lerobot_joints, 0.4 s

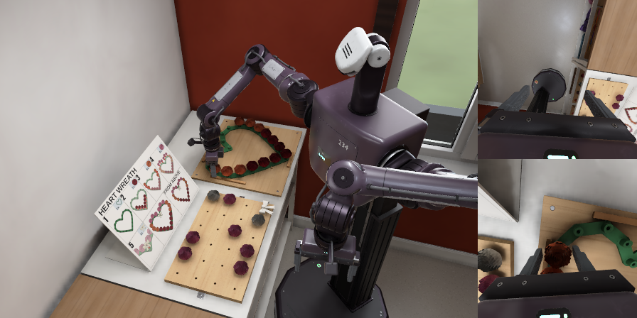R joints 73 97 -109 98 -53 -3 -57, 283 -534 28, 0 0 -100, -54 -84 0, 60. L joints 165 50 -141 125 -79 42 -165, 371 255 385, 0 0 -100, 72 -70 0, 110. Torso joints 802. Base. Camera 769 614 1213, -34 -65 -67, -87 50 -4
{"right_j1.pos": 72.9, "right_j2.pos": 96.9, "right_j3.pos": -109.5, "right_j4.pos": 98.1, "right_j5.pos": -53.5, "right_j6.pos": -2.7, "right_j7.pos": -57.2, "right_grip.pos": 54, "left_j1.pos": 165.2, "left_j2.pos": 49.5, "left_j3.pos": -140.8, "left_j4.pos": 125.4, "left_j5.pos": -78.5, "left_j6.pos": 41.8, "left_j7.pos": -165.0, "left_grip.pos": 100, "t1.pos": 802.2, "forward.pos": 0.0, "left.pos": 0.0, "turn_left.pos": 0.0}

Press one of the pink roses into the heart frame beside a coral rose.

{"right_j1.pos": 73.1, "right_j2.pos": 97.4, "right_j3.pos": -108.9, "right_j4.pos": 98.5, "right_j5.pos": -54.4, "right_j6.pos": -2.8, "right_j7.pos": -57.3, "right_grip.pos": 54, "left_j1.pos": 165.2, "left_j2.pos": 49.6, "left_j3.pos": -140.8, "left_j4.pos": 125.5, "left_j5.pos": -78.5, "left_j6.pos": 41.7, "left_j7.pos": -165.0, "left_grip.pos": 100, "t1.pos": 802.6, "forward.pos": -0.1, "left.pos": 0.0, "turn_left.pos": 0.0}
